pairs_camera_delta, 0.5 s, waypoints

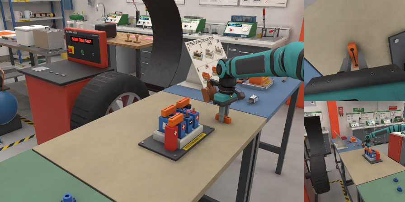R 315 75 1190, 0 93 37, -75 25 -61, 20. Camera 528, 0 -93 -37

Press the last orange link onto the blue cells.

position x=-4 y=-13 z=-9 rotation rx=-0.2 ry=+1.8 rz=+0.8 grip=-19
